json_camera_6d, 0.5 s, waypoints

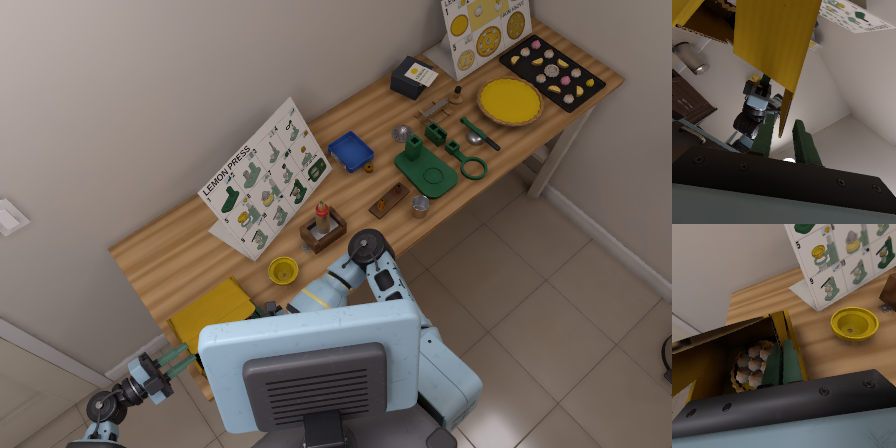R -224 226 1384, -53 -36 77, 82 -47 34, 2. L -359 310 1242, 78 -54 30, -41 -82 -41, 26. Base. Camera 1451, -1 -49 -87
{"right": {"position": [-0.224, 0.226, 1.384], "rotation": [-0.236, -0.809, -0.539, 0.817, -0.465, 0.340], "gripper": 0.002}, "left": {"position": [-0.359, 0.310, 1.242], "rotation": [-0.469, -0.196, 0.861, -0.407, -0.817, -0.408], "gripper": 0.026}, "base": [0.000, 0.000, 0.000]}

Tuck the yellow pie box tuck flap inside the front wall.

{"right": {"position": [-0.225, 0.227, 1.385], "rotation": [-0.240, -0.813, -0.530, 0.816, -0.465, 0.344], "gripper": 0.000}, "left": {"position": [-0.349, 0.303, 1.245], "rotation": [-0.470, -0.194, 0.861, -0.407, -0.818, -0.407], "gripper": 0.000}, "base": [0.000, 0.000, 0.000]}
